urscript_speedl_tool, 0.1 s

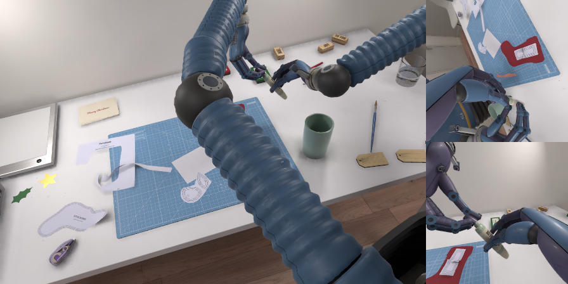R 136 713 872, -69 68 26, 25 -11 96, 23, tips 16 23 144, 23 62 142, 5 61 142, -11 59 138. L 87 661 888, 64 76 -11, 57 -38 73, 13, tips 15 -28 145, 23 -56 142, 6 -58 143, -10 -51 138. Camera 850, -7 74 67, 100 9 0

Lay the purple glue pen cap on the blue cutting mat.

speedl(in_tool([-0.069, 0.000, 0.006, 0.00, 0.00, 0.00]), a=5) # right
rq_move(237) # right
set_thumb([-0.007, -0.013, -0.001]) # right
set_index([0.001, 0.011, 0.005]) # right
set_middle([0.000, 0.000, 0.000]) # right
set_ring([0.000, 0.000, 0.000]) # right
speedl(in_tool([0.000, 0.000, 0.000, 0.00, 0.00, 0.00]), a=5) # left
rq_move(255) # left
set_thumb([0.000, -0.009, 0.000]) # left
set_index([0.000, 0.010, 0.000]) # left
set_middle([0.000, 0.000, 0.000]) # left
set_ring([0.000, 0.000, 0.000]) # left
